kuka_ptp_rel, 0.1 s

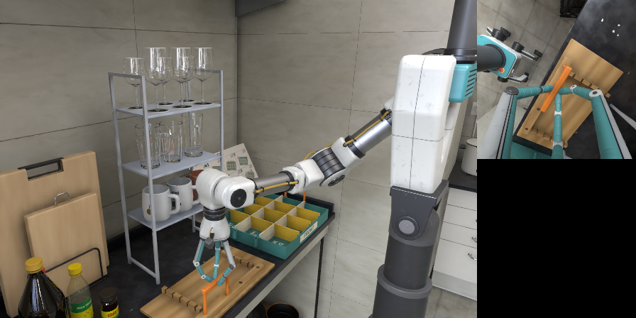R joints 42 -7 -78 78 39 -94 76, 438 211 113, 1 0 -100, 100 5 1, 7, tips 0 -14 198, 4 7 196, -4 7 196. Torso joints 547. Base. Camera -143 823 746, 60 -74 -31, -77 -63 1

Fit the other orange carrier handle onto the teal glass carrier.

PTP_REL {A1 0.00, A2 0.06, A3 0.04, A4 0.23, A5 0.01, A6 -0.16, A7 0.08}
GRIP(42.6)
SET_index({index_x 1.1, index_y -1.4, index_z 0.1})
SET_middle({middle_x -1.9, middle_y -0.4, middle_z 0.1})
